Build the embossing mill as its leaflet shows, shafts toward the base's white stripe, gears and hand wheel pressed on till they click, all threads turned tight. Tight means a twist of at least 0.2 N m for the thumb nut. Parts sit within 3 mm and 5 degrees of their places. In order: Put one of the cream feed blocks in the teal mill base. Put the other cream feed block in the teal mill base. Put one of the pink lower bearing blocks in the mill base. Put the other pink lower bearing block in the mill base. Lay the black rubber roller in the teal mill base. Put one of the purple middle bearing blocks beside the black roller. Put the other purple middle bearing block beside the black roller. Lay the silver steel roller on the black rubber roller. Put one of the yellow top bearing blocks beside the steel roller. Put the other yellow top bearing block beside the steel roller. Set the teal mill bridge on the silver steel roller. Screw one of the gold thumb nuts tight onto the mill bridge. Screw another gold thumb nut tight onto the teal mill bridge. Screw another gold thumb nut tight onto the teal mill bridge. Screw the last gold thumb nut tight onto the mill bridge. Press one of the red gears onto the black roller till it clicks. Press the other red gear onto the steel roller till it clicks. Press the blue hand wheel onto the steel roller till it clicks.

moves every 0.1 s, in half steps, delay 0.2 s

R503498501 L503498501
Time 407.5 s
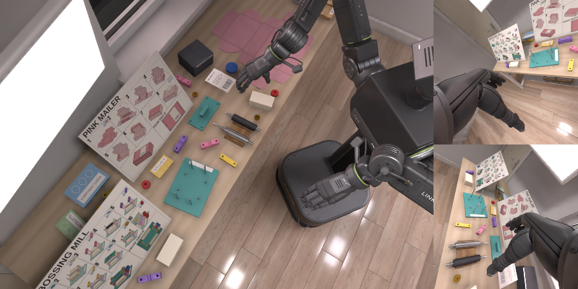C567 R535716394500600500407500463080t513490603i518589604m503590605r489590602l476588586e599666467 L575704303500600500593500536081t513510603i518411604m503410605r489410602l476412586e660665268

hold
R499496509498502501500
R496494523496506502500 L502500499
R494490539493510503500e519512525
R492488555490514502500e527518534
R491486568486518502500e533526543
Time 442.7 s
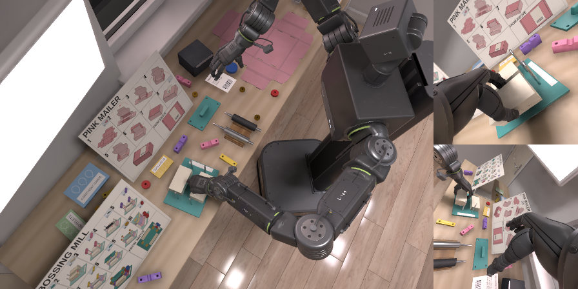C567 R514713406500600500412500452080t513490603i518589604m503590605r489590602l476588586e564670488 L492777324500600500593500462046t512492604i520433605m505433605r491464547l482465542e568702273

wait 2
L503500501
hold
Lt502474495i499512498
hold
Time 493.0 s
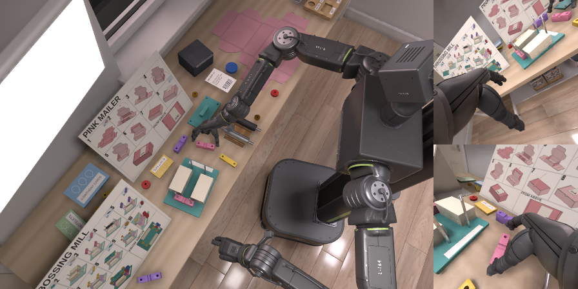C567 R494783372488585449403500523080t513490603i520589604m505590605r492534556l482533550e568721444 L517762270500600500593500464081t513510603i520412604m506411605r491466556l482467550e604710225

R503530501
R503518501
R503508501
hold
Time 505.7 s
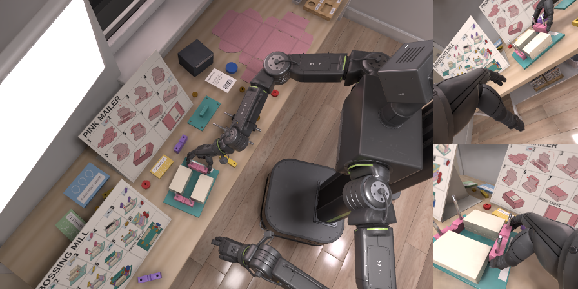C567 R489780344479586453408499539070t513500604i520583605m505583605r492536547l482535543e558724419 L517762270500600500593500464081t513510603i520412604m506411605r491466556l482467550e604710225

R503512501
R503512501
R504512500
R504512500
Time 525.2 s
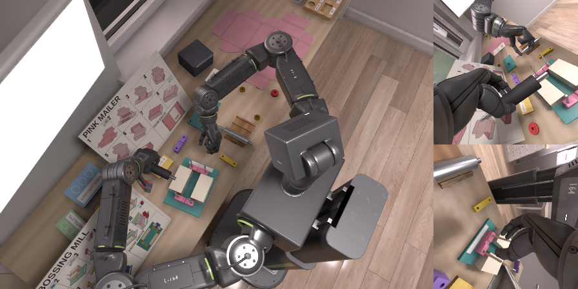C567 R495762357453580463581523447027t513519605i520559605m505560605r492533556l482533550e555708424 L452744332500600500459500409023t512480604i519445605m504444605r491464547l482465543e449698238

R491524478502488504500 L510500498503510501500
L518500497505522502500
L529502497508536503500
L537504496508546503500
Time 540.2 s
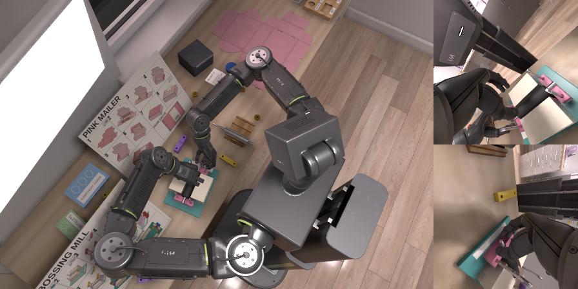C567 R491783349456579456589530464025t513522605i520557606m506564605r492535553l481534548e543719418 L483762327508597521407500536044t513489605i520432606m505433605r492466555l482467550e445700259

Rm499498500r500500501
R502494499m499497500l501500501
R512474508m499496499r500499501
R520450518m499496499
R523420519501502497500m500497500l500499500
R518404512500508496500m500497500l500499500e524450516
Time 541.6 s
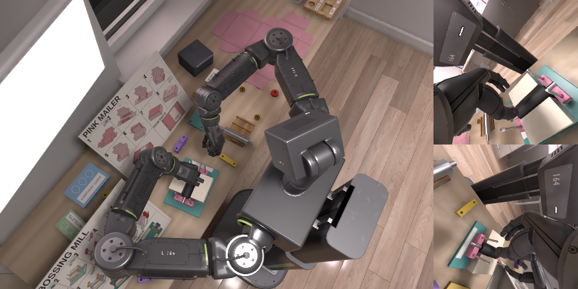C567 R498752353457586473572515433022t513522605i520557606m505557605r492534556l482533550e555702424 L483762327508597521407500536044t513489605i520432606m505433605r492466555l482467550e445700259

R519422499498556473500
R519422499498556473500
R519422499498554475500
R520422501498554475500e533454495
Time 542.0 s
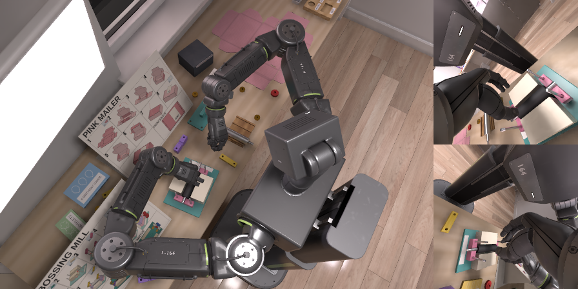C567 R502738353464592486547505412022t513522605i520557606m505557605r492534556l482533550e561694425 L483762327508597521407500536044t513489605i520432606m505433605r492466555l482467550e445700259

R520422501498554475500e534452493
R519422499498556475500e534454493
R519424499498556475500e530456490
R518424501498556475500e528458489
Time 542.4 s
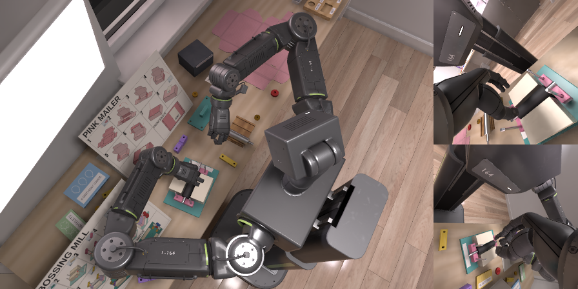C567 R505724354475597495515499401022t513522605i520557606m505557605r492534556l482533550e568686425 L483762327508597521407500536044t513489605i520432606m505433605r492466555l482467550e445700259

R518424501496554476500e527460487
R516428502497550477500e524460486
R513440501499542481500
R511456500498532486500
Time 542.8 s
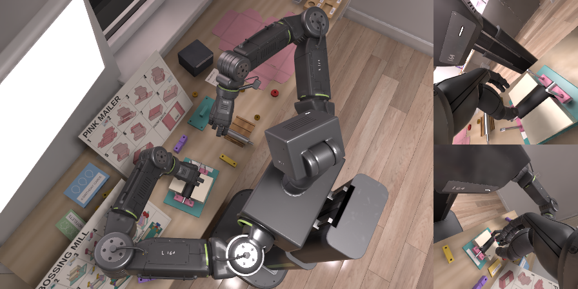C567 R509711354490599500480498402022t513522605i520557606m505557605r492534556l482533550e573678423 L483762327508597521407500536044t513489605i520432606m505433605r492466555l482467550e445700259

R508474499499518492500
R504488498500508496500
hold
hold
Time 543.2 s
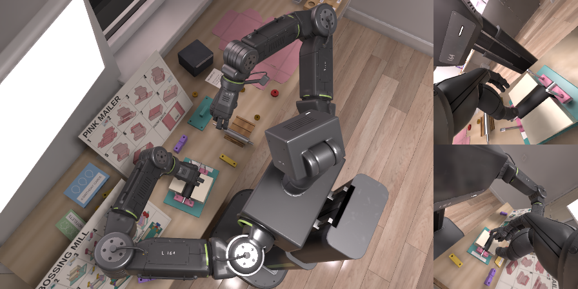C567 R511702355499600500459500409022t513522605i520557606m505557605r492534556l482533550e576673421 L483762327508597521407500536044t513489605i520432606m505433605r492466555l482467550e445700259

hold
B495500500
B482500500
B467500500
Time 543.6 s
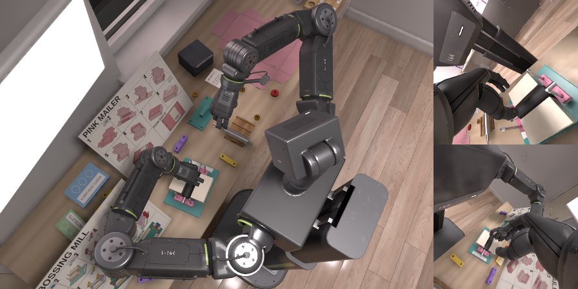C567 R511702355500600500459500409022t513522605i520557606m505557605r492534556l482533550e576673420 L483762327508597521407500536044t513489605i520432606m505433605r492466555l482467550e445700259

B458499500
B459499499
R502500499 B470500499
B486500500
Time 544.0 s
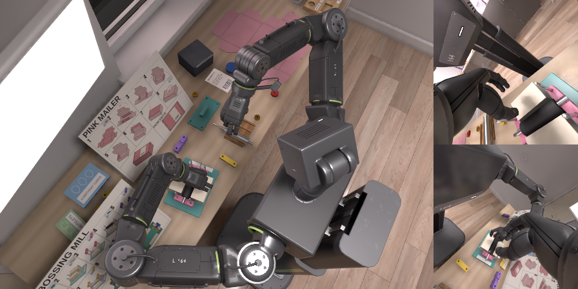C567 R522702349500600500459500409022t513522605i520557606m505557605r492534556l482533550e587673414 L493762321508597521407500536044t513489605i520432606m505433605r492466555l482467550e456700253

B498496500
B501490500
B500484500
B498477500
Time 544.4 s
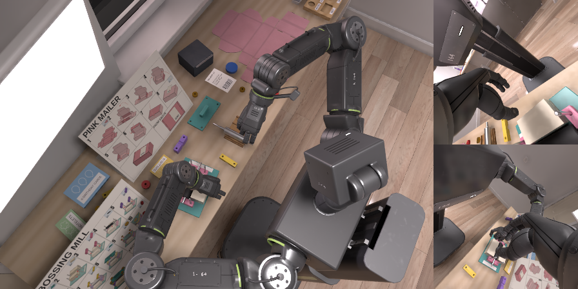C567 R529702344500600501458501409022t513522605i520557606m505557605r492534556l482533550e594673411 L500762317508597521407500536044t513489605i520432606m505433605r492466555l482467550e463700250

B497470500
B496463500
B496457500
B496452501
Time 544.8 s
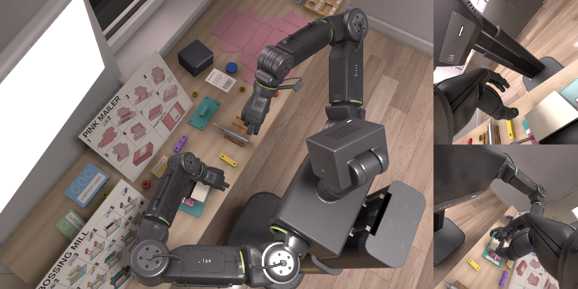C567 R535702352500600501459501409022t513522605i520557606m505557605r492534556l482533550e600673418 L506762325508597521407500536044t513489605i520432606m505433605r492466555l482467550e468700257

B496448501
B495443500
B495439500
B495436500
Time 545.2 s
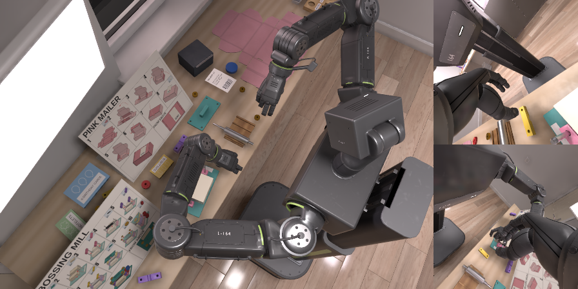C567 R546702369500600500459501409022t513522605i520557606m505557605r492534556l482533550e611673435 L518762341508597521407500536044t513489605i520432606m505433605r492466555l482467550e480700274

B494433500
B494431500
B494430500
B494429500
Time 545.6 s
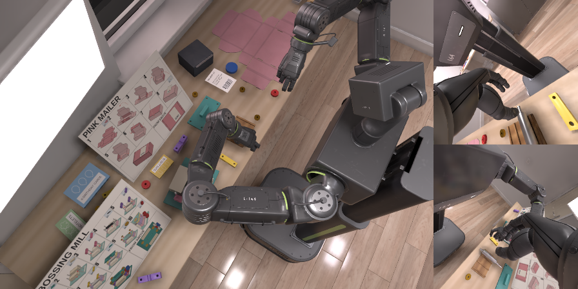C567 R563702391500600500459500409022t513522605i520557606m505557605r492534556l482533550e628673457 L534762364508597521407500536044t513489605i520432606m505433605r492466555l482467550e497700296

B494429501
B494430501
B494432500
B494434500
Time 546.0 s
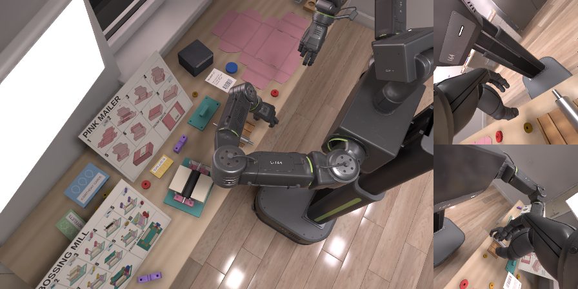C567 R581702416500600500459500409022t513522605i520557606m505557605r492534556l482533550e646673482 L553762388508597521407500536044t513489605i520432606m505433605r492466555l482467550e515700321

B495437500
B495441500
B495445500
B495449500
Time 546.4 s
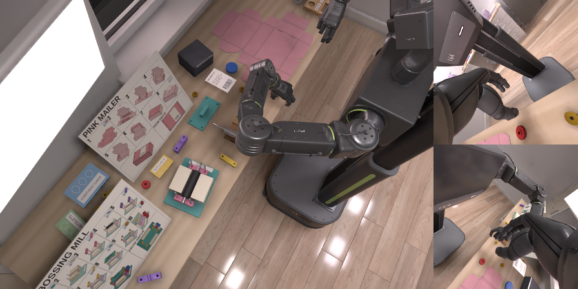C567 R599702440500600500459500409022t513522605i520557606m505557605r492534556l482533550e663673505 L570762412508597521407500536044t513489605i520432606m505433605r492466555l482467550e533700344

L500500496500500500500 B496454500
B497460500
B497466500
B498472500
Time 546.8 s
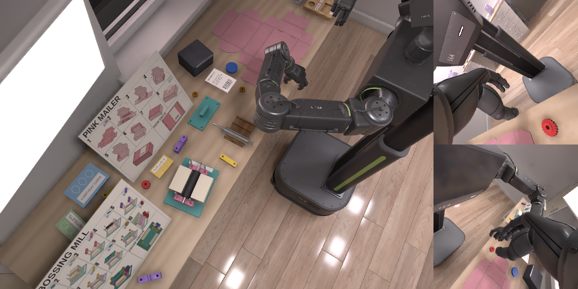C567 R612702458500600500459500409022t513522605i520557606m505557605r492534556l482533550e677673523 L584762430508597521407500536044t513489605i520432606m505433605r492466555l482467550e546700362

B498479500
B499486500
B499493501
hold
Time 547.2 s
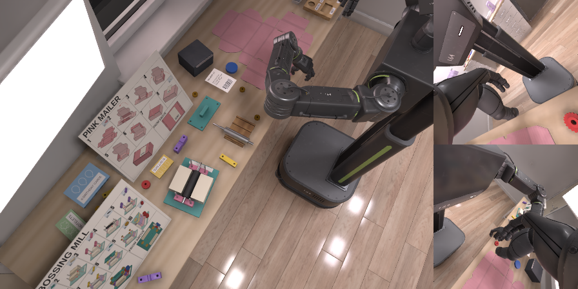C567 R620702468500600500459500409022t513522605i520557606m505557605r492534556l482533550e684673533 L591762440508598521407500536044t513489605i520432606m505433605r492466555l482467550e553700372

hold
hold
hold
L500498500500498500500t500501500m500499500
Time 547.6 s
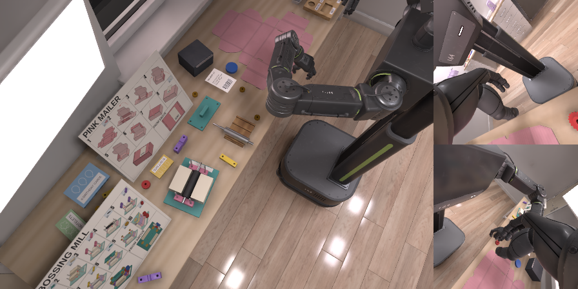C567 R620702469500600500459500409022t513522605i520557606m505557605r492534556l482533550e685673535 L592762441508597521407500536044t513489605i520432606m505433605r492466555l482467550e555700373

L490498496499488498500t500506500i500494500m500494500
L477500490499476498500t500512500i500489500m500488500
L461500484498462496500t500516500i500485500m500484500
L449500480496450495500t500516498i500487499m500484499
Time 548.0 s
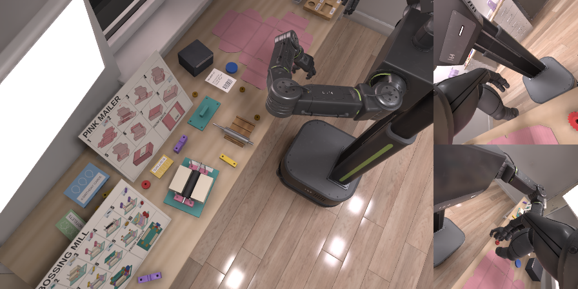C567 R620702469500600500459500409022t513522605i520557606m505557605r492534556l482533550e685673535 L591762441508598521406500534047t513490605i520431606m505431606r492466555l482467550e555700373

L442498479495444493500t500510498i500491498e509500438
L440500479496442495500i500495499m500495500
L440498479496440495500
L440498479496440495500
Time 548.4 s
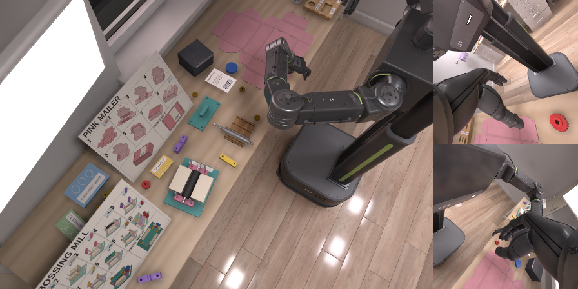C567 R620702469500600500459500409022t513522605i520557606m505557605r492534556l482533550e685673535 L583762438505598521400504507081t513508604i520414605m506412605r492466555l482467550e556701363

L440498479498440494500
L440500479498442494500e516502450
L440500479497442493500e517500452
L440500479495442493500e516496461
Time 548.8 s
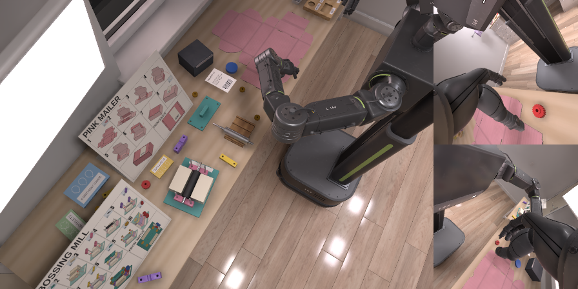C567 R620702469500600500459500409022t513522605i520557606m505557605r492534556l482533550e685673535 L571762435501598519405507470081t512510603i520411604m506410605r492466555l482467550e558701352

L440500479496440495500e518496460
L440498479496440495500
L440496479496440495500
L440498481496440495500
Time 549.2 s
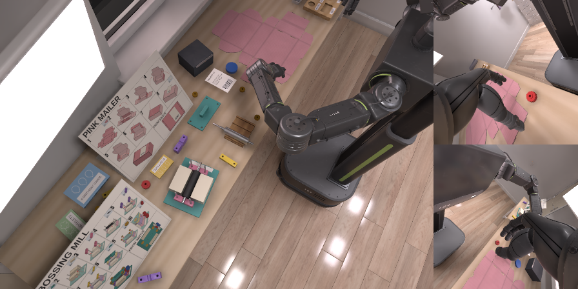C567 R620702469500600500459500409022t513522605i520557606m505557605r492534556l482533550e685673535 L560762431499599517422510438081t512510603i520411604m506411605r492466555l482467550e561701343

L440498481496440495500
L439498482496442495500
L438498480498442494500e510490483
L440498479498440494500
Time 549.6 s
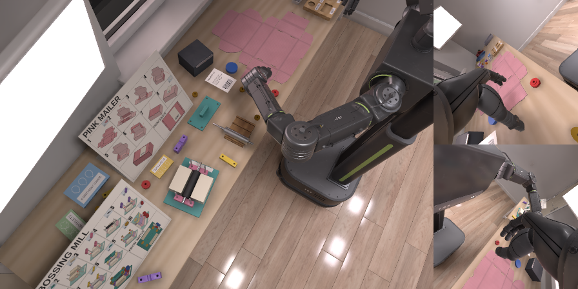C567 R620702469500600500459500409022t513522605i520557606m505557605r492534556l482533550e685673535 L549762428497599513450510414081t512510603i520411604m506411605r492466555l482467550e564701337

L440498481496440495500
L440498481496440495500
L439498482496442495500
L438498480496442495500e503496497
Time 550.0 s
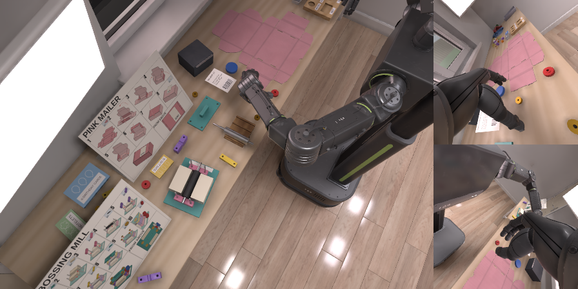C567 R620702469500600500459500409022t513522605i520557606m505557605r492534556l482533550e685673535 L538762424497599510485509402081t512510603i520411604m506411605r492466555l482467550e566699334

L440498479496442495500e499498503
L443498482496444495500e496502506
L461498488497460497500e497504503
Le496502506
